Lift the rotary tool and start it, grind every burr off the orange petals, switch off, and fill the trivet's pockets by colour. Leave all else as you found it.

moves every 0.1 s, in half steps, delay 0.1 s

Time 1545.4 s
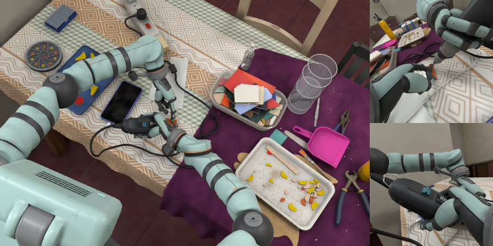C564 R489770373410544501493482598014t507514606i521547604m504534591e557726290 L505786396474592471413490548000t528435580i525408601m504466554e441730378

hold
hold
R502498499500498497500 Li493512504
hold
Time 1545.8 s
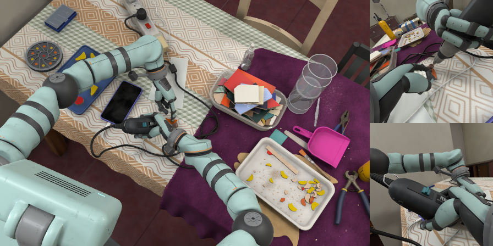C564 R489770373410543501492482598014t507514606i521547604m504534591e557726290 L505786396474592471413490548000t528435580i524408601m504466554e441730378

R502496499500498500500 Li493511504
Li493510503
hold
R500496497500498500500
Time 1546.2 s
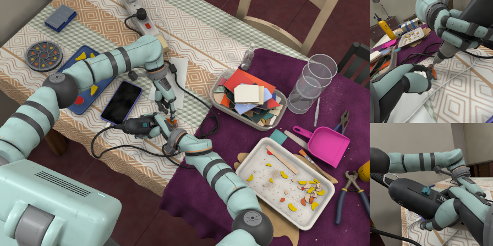C564 R489770373410544500491482598014t507514606i521547604m504534591e557725290 L505786396474592471413491548000t528435580i524408602m504466554e441730378

hold
hold
hold
R502498499500498500500
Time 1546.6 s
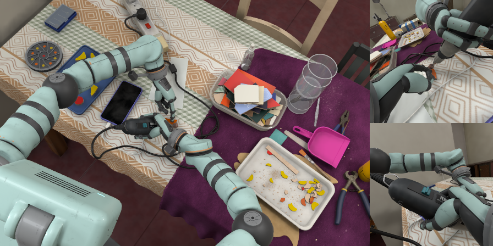C564 R489770372410544499491482598014t507514606i521547604m504534591e557725290 L505786396474592471413491548000t528435580i524408602m504466554e441730378

hold
hold
hold
R502496499502498499500
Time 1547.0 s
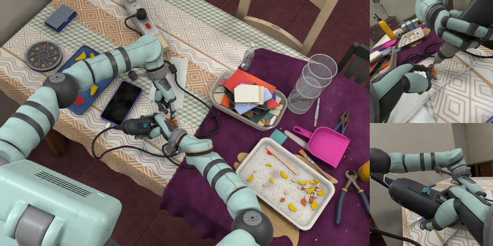C564 R489770372410543499490482598014t508514606i521547604m504534591e557725290 L505786396474592471413491548000t528435580i524408602m504466554e441730378

hold
R502496499499498498500
hold
R500496500500498500500
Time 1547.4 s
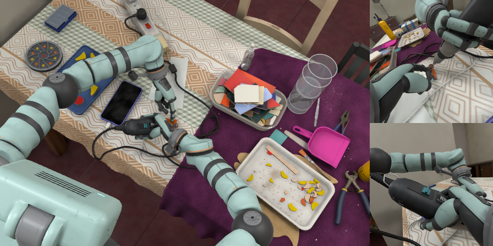C564 R490770372410544498489482598014t507514606i521547604m504534591e557725290 L505786396474592471413491548000t528435580i524408602m504466554e441730378

Li493510502
R502496499
hold
hold
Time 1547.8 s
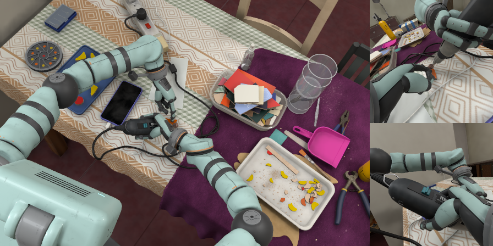C564 R490770372410544497489482598014t508514606i521547604m504534591e557725290 L505786396474592471413491548000t528435580i524408602m504466554e441730378

hold
hold
R502498499500498500500 Li493511503
hold
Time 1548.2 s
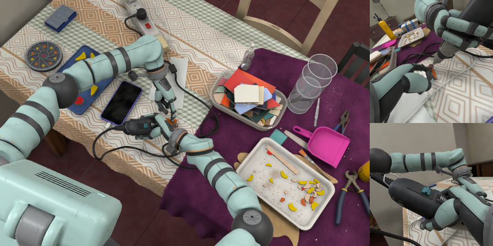C564 R490770372410544497488482598014t508514606i521547604m504534591e557725290 L505786396474592471413491548000t528435580i524408602m504466554e441730378

hold
hold
hold
hold
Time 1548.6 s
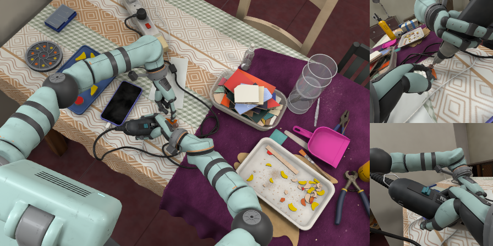C564 R490770372410544497488482598014t508514606i521547604m504534591e557725290 L505786396474592471413491548000t528435580i524408602m504466554e441730378

hold
Li493512504
hold
R501496502 Li493511504
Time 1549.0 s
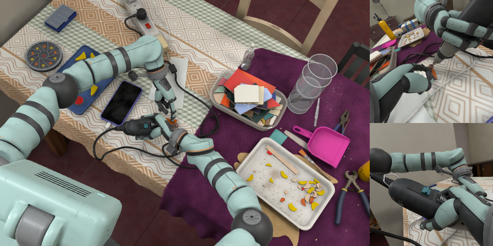C564 R490770372410544497488482598014t508514606i521547604m504534591e557725290 L505786396474592471413491548000t528435580i524408602m504466554e441730378

Li493511503
Li493510503
hold
R502496499502498499500
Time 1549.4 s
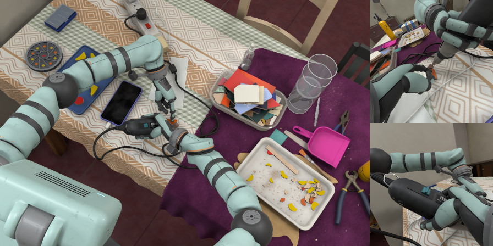C564 R490770372410544497488482598014t508514606i521547604m504534591e557725291 L505786396474592471413491548000t528435580i524408602m504466554e441730378

Li494509502
Li494510502
Li494509502
Li493510503
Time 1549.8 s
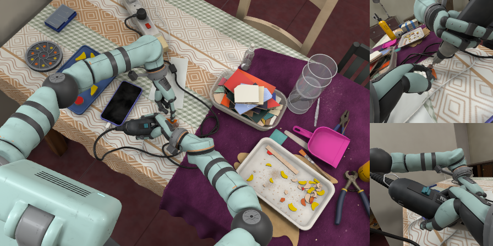C564 R490770372410544497488482598014t508514606i521547604m504534591e557725291 L505786396474592471413491548000t528435580i524408602m504466554e441730378

hold
hold
hold
R502496499500498500500 Li494510503
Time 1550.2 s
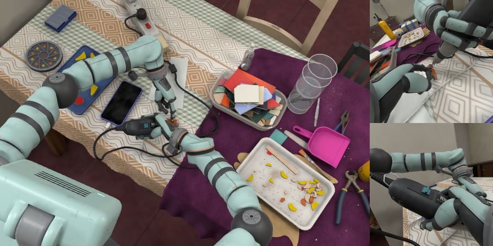C564 R490770372410544497488482598014t508514606i521547604m504534591e557725291 L505786396474592471413491548000t528435580i524408602m504466554e441730378

R502496499500496500500
R502498499
hold
hold
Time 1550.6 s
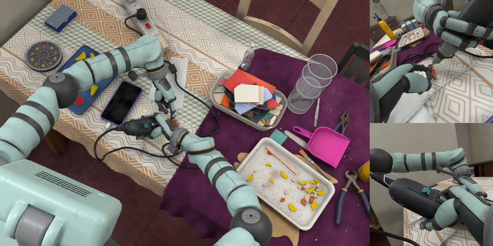C564 R490770372410544495486482597014t508514606i521547604m504534591e556724291 L505786396474592471413491548000t528435580i524408602m504466554e441730378

hold
hold
hold
hold
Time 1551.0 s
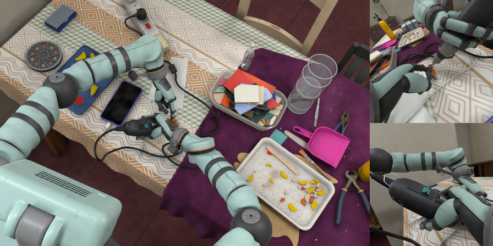C564 R490770372410544495486482597014t508514606i521547604m504534591e556725291 L505786396474592471413491548000t528435580i524408602m504466554e441730378

Li494511503
hold
hold
hold
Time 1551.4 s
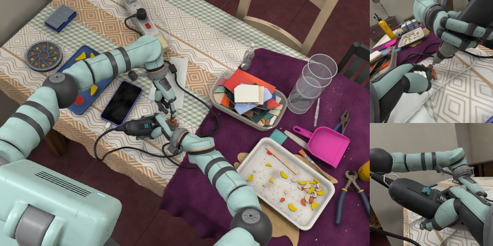C564 R490770372410544495486482597014t508514606i521547604m504534591e556725291 L505786396474592471413491548000t528435580i524408602m504466554e441730378

hold
hold
hold
hold
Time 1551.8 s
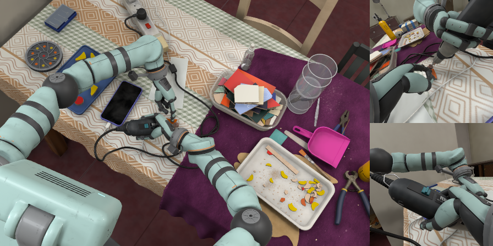C564 R490770372410544495486482597014t508514606i521547604m504534591e556725291 L505786396474592471413491548000t528435580i524408602m504466554e441730378

hold
hold
hold
hold
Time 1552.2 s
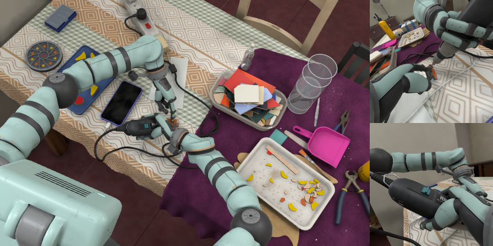C564 R490770372410544495486482597014t508514606i521547604m504534591e556725291 L505786396474592471413491548000t528435580i524408602m504466554e441730378

Li494510502
hold
hold
R503496500 Li494511503
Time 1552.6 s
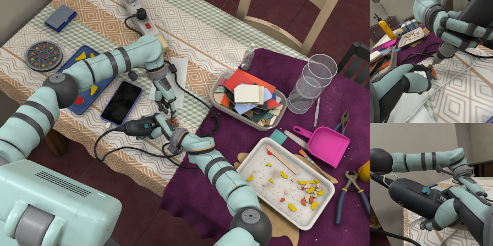C564 R490770372410544495486482597014t508514606i521547604m504534591e556725291 L505786396474592471413491548000t528435580i524408601m504466554e441730378

Li494510503
R500496500499498498500
hold
R502498499
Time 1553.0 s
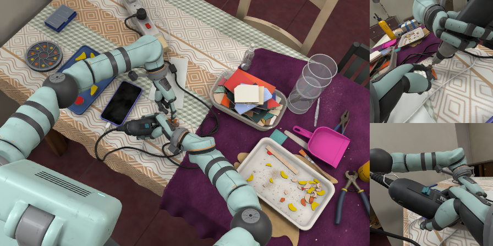C564 R490770372410544495485482597014t508514606i521547604m504534591e556724291 L505786396474592471413490548000t528435580i524408601m504466554e441730378

Li494511504
hold
Li494512504
Li494511503
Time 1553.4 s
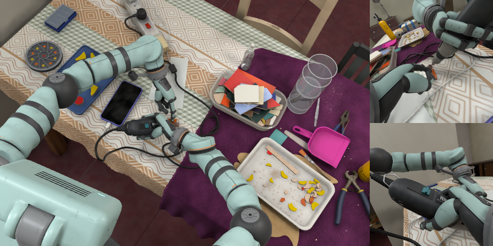C564 R490770372410544494485483597014t508514606i521547604m504534591e556724291 L505786396474592471413491548000t528435580i524408602m504466554e441730378

R502496499500498500500
hold
hold
hold
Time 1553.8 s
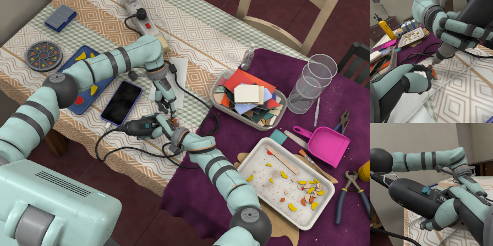C564 R491770372410544494485483597014t508514606i521547604m504534591e556724291 L505786396474592471413491548000t528435580i524408602m504466554e441730378

hold
R502496499500498500500
hold
hold
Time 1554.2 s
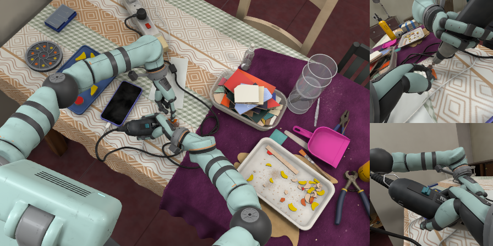C564 R491770372410544493484483597014t508514606i521547604m504534591e556724291 L505786396474592471413491548000t528435580i524408602m504466554e441730378

R502496499502498499500
hold
hold
hold
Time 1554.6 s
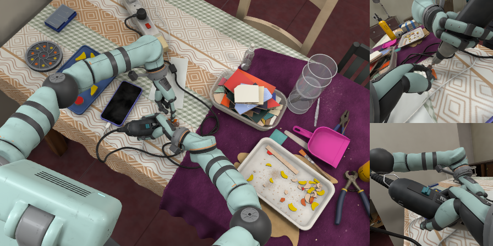C564 R491770371411544493484482597014t508514606i521547604m504534591e556724291 L505786396474592471413491548000t528435580i524408602m504466554e441730378

R502496499500498500500
R502496499500496500500 Li495510503
R502496499
R502496499
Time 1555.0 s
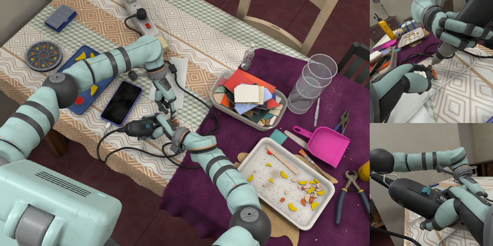C564 R491770371410544492483482597014t508514606i521547604m504534591e556724292 L505786396474592471413491548000t528435580i524408602m504466554e441730378

R502496499500498500500
R500496497500496500500
hold
R502496499
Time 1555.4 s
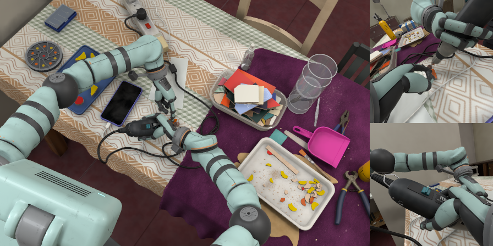C564 R491770371411544490481482597014t508514606i521547604m504534591e555724292 L505786396474592471413491548000t528435580i524408602m504466554e441730378

hold
R502496499500498500500
hold
Li494510502
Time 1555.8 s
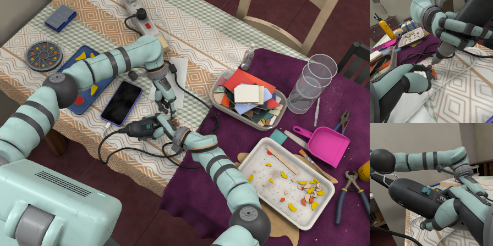C564 R491770371411544490481482597014t508514606i521547604m504534591e555724292 L505786396474592471413491548000t528435580i524408602m504466554e441730378

R502496499502498499500
hold
R502496499500498500500 Li494511503
hold
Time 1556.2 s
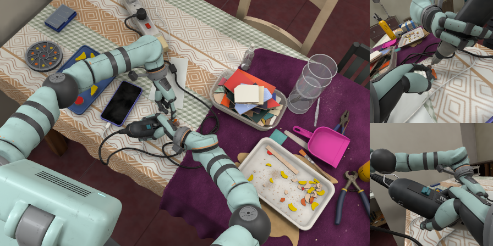C564 R492770371411544490480482596014t508514606i521547604m504534591e555723292 L505786396474592471413490548000t528435580i524408601m504466554e441730378

R502496499500498500500
hold
R502496499499498498500 Li494512504
hold
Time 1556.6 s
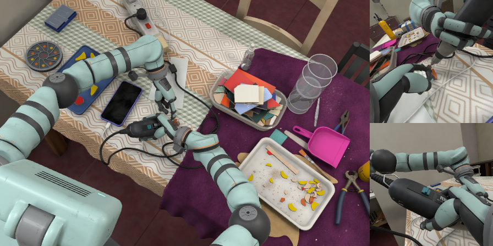C564 R492770371411544489479482596014t508514606i521547604m504534591e555723292 L505786396474592471413490548000t528435580i524408601m504466554e441730378

R500496497500498500500 Li494511504
hold
R502496499502498499500
Li494510503
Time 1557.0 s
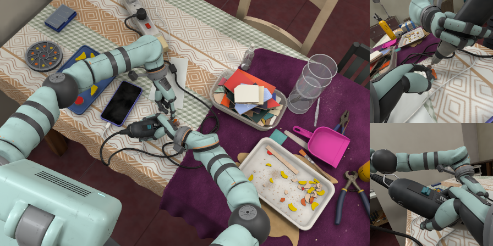C564 R492770370411544488478482596014t507514606i521547604m504534591e555723292 L505786396474592471413491548000t528435580i524408602m504466554e441730378

R502496499500498500500 Li494509503
hold
Li493510502
R502496499500498500500
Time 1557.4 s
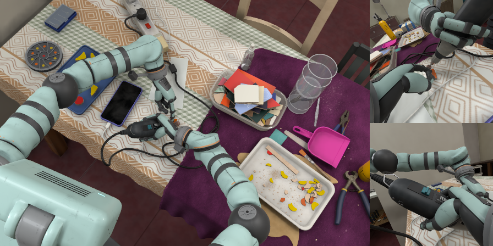C564 R492770370411544487477482596014t508514606i521547604m504534591e555723293 L505786396474592471413491548000t528435580i524408602m504466554e441730378

hold
hold
R502496499500498500500
hold
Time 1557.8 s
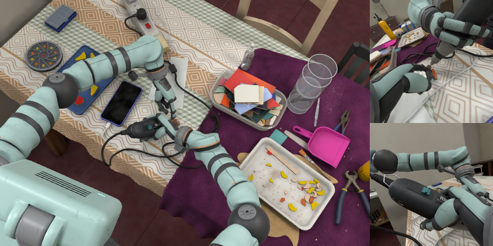C564 R492770370411544487477482596014t508514606i521547604m504534591e555723293 L505786396474592471413491548000t528435580i524408602m504466554e441730378

R500496500502498499500 Li494510503
hold
R502496499500498500500
hold
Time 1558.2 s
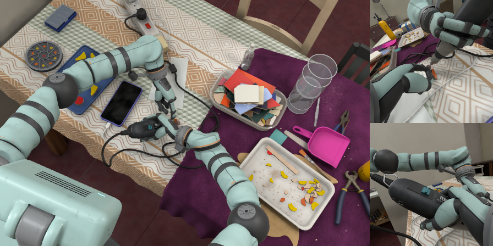C564 R492770370411544486476482595014t508514606i521547604m504534591e555723293 L505786396474592471413491548000t528435580i524408602m504466554e441730378

R500496497500498500500
hold
R502496499
hold
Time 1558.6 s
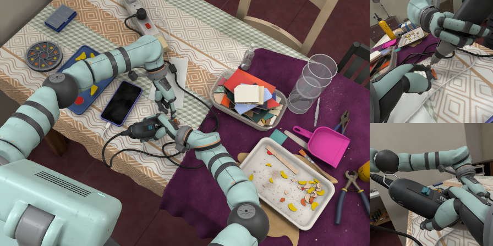C564 R492770370411544485475482595014t508514606i521547604m504534591e555723293 L505786396474592471413491548000t528435580i524408602m504466554e441730378

R502496499500498500500
hold
R502498499500498497500 Li494510504
hold
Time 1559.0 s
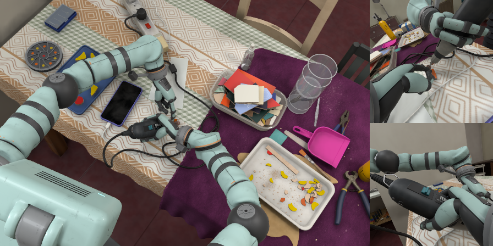C564 R493770370411543485475482595014t508514606i521547604m504534591e554723293 L505786396474592471413491548000t528435580i524408602m504466554e441730378

R502496499500498500500
Li494511503
Li494512503
hold
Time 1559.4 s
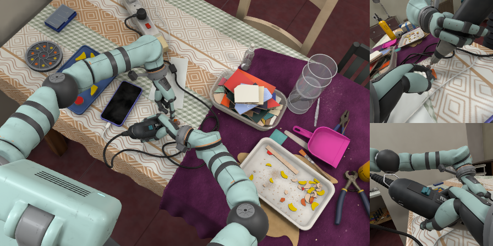C564 R493770370412544484474482595014t508514606i521547604m504534591e554723293 L505786396474592471413491548000t528435580i524408603m504466554e441730378

Li494511503
Li494510502
R502496499 Li494509502
R502496499500498500500
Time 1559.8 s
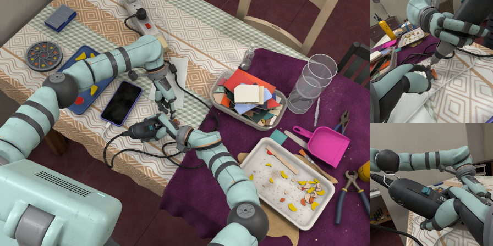C564 R493770370412544484474482595014t508514606i521547604m504534591e554723293 L505786396474592471413491548000t528435580i524408602m504466554e441730378

R502496499
R502496499500498500500
hold
R502496499502498499500
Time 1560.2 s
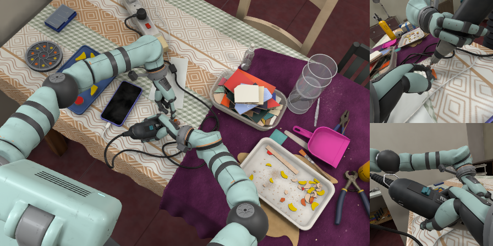C564 R493770369412544483473482595014t508514606i521547604m504534591e554723293 L505786396474592471413491548000t528435580i524408602m504466554e441730378

hold
R502496499500498500500
hold
R502496499500498500500
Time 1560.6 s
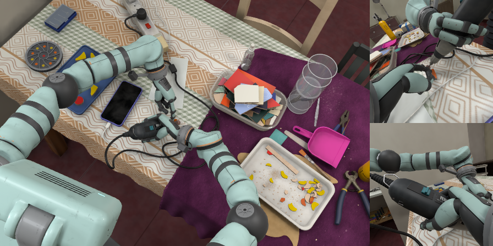C564 R493770369412544482472482594014t508514606i521547604m504534591e554723294 L505786396474592471413491548000t528435580i524408602m504466554e441730378

hold
R500498497
R500498497499498498500
R502496499
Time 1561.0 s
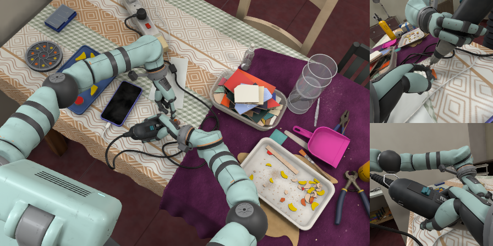C564 R493770369412544482472482594014t508514606i521547604m504534591e554723294 L505786396474592471413491548000t528435580i524408602m504466554e441730378

R502496499500498500500
R502496499
hold
R502496499502498499500
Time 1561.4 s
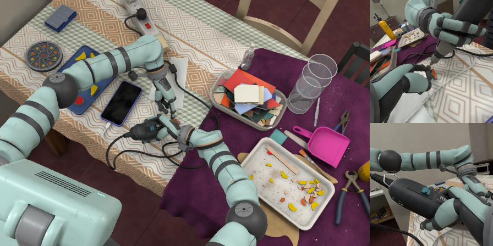C564 R493770369412544481471483594014t508514606i521547604m504534591e554722294 L505786396474592471413491548000t528435580i524408602m504466554e441730378

hold
hold
Li494510503
R502496499500498500500
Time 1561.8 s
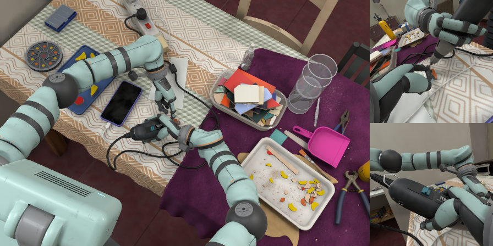C564 R494770369412544480470482594014t508514606i521547604m504534591e553722294 L505786396474592471413491548000t528435580i524408602m504466554e441730378

hold
hold
hold
hold
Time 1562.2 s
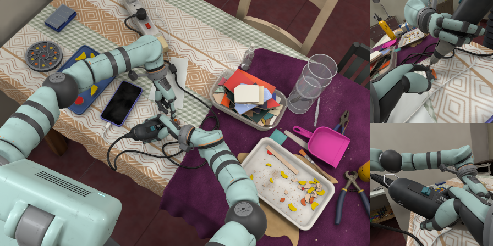C564 R494770369412544480469482594014t508514606i521547604m504534591e553722294 L505786396474592471413491548000t528435580i524408602m504466554e441730378

hold
hold
hold
R502496499500498500500
